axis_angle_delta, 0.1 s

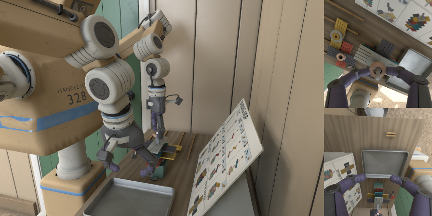R 340 -227 171, 0 26 -97, -100 1 0, 52, tips 0 -34 133, 0 34 133. L 333 37 148, 0 0 -100, 49 -87 0, 31, tips 0 24 129, 0 -24 130. Base. Camera 522 -631 465, -24 93 -29, 97 25 0

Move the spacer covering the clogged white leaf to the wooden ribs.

right position: 0.0 0.0 0.0; gripper: 5.2; thumb: 0.0 0.0 0.0; index: 0.0 0.0 0.0
left position: 0.1 0.1 3.5; rotation: 0.43 0.80 0.42 0.1; gripper: 1.6; thumb: 0.0 -0.5 -0.2; index: 0.0 0.7 -0.2
base: 0.0 0.0 0.0
